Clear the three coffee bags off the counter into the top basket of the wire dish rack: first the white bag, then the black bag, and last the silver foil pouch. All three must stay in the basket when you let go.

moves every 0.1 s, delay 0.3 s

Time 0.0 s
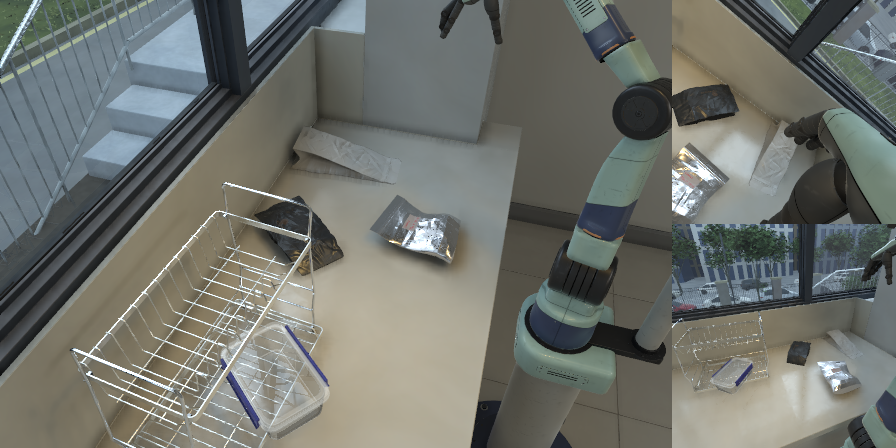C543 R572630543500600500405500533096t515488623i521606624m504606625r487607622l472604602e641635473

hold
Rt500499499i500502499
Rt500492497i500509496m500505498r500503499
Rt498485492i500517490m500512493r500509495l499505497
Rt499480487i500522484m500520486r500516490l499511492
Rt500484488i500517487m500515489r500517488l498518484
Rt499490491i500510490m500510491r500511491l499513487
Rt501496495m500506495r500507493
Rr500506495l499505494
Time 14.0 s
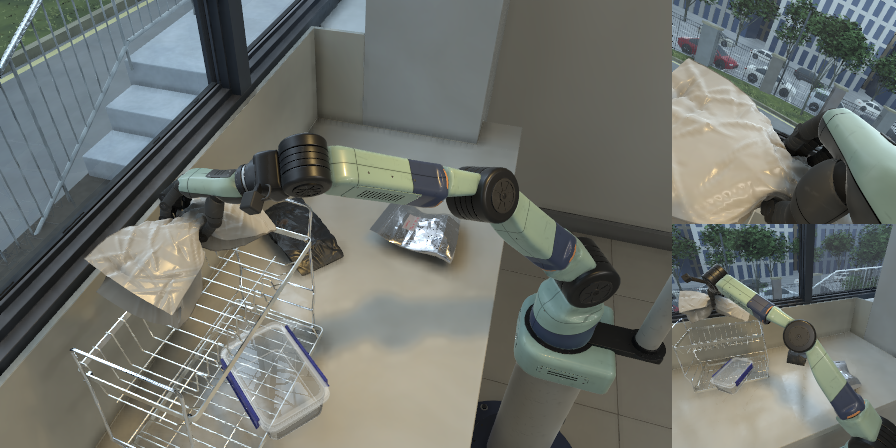C543 R433656412450586489416455531035t515519624i520568625m504569625r488563622l472565609e562664448

R497561494505494487500
R498555494505495484500
R499548495505496483500
R499543496504498483500
R499537498503499486500
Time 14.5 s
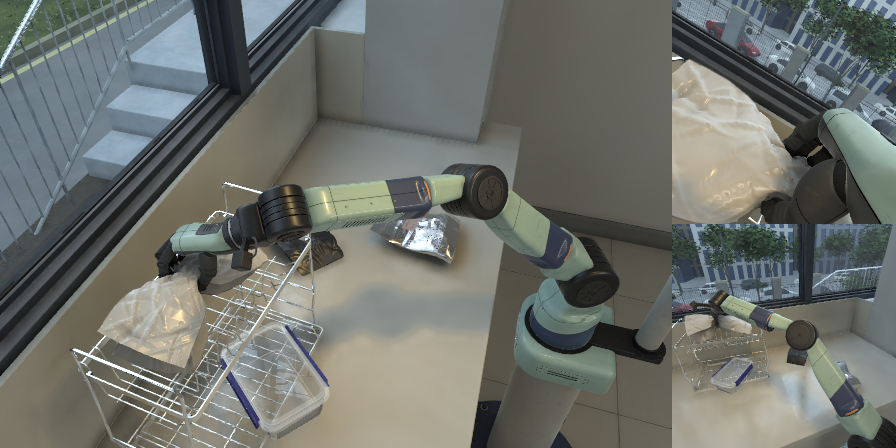C543 R430684410464593491408467520035t515519624i520568625m504569625r488563622l472565609e559668452

R499532498503500489500
R500524499502500493500
R500518498502500495500
R500510500
hold
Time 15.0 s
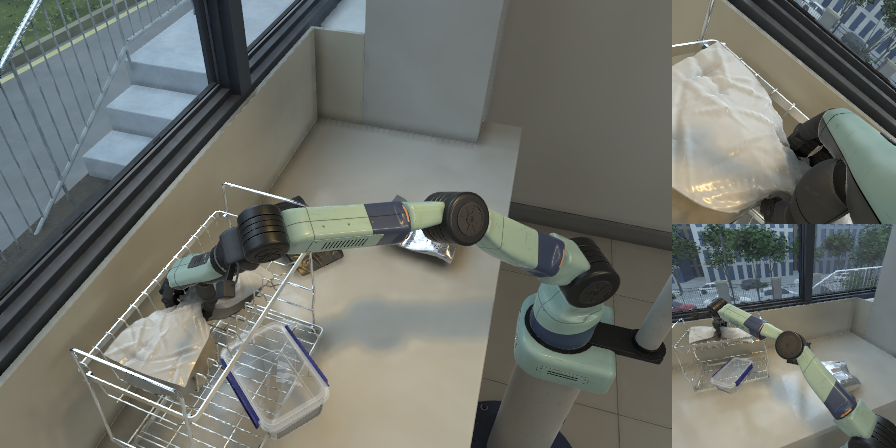C543 R430700409484599495403485517034t515519624i520569625m504569625r488563622l472565609e552679446

R500501500
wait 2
R502500499t500502500i501499500m500501501r500501500l500501500
R505499498t500495501i501508502m500509502r499510501l500509501e502495508
R506498498t499484501i501521501m500519501r500525501l498521501
R506498498t499479500i500525500m500524500r500530500l498527498
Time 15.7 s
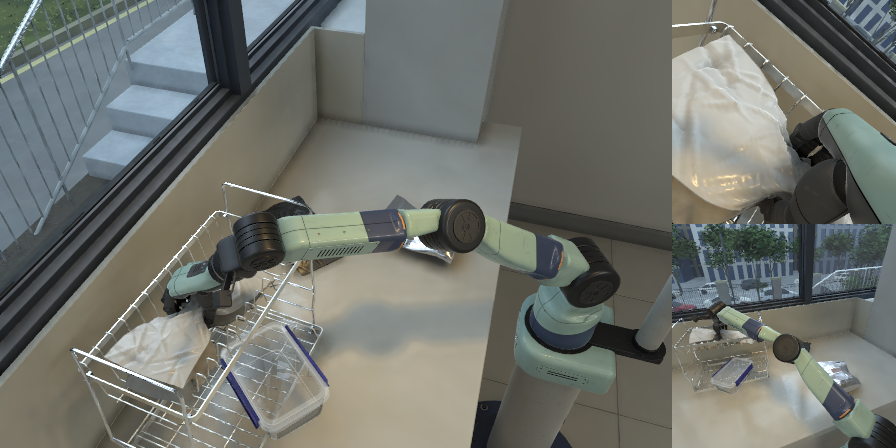C543 R430703409486599496402487517034t515519624i520569625m504569625r488563622l472565609e551680445

R504499498t500483499i500521498m500519499l500522495
R503500499i500514497r500511498l502512496
Rr500504499
Ri500504499
Ri500501500
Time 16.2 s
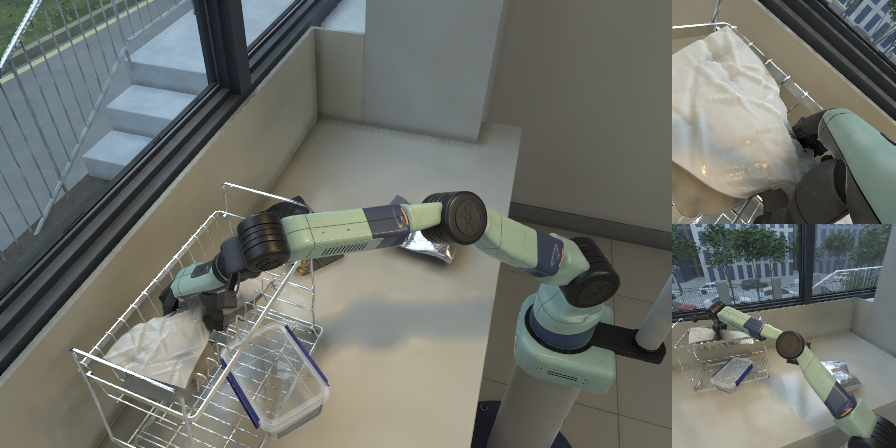C543 R432702408486599496402487517082t515499625i521597626m504594626r487595623l471595607e552678448

Ri500499500
R500494500t500490498i500508498m500511499r500511499l500508495
R502483500500500501500t500482493i500523488m500520493r500522492l500517489
R505469503499499502500t500475489i500531479m500532483r500528485l498524481
R507457508499499503500t500476485i500519485m500524484
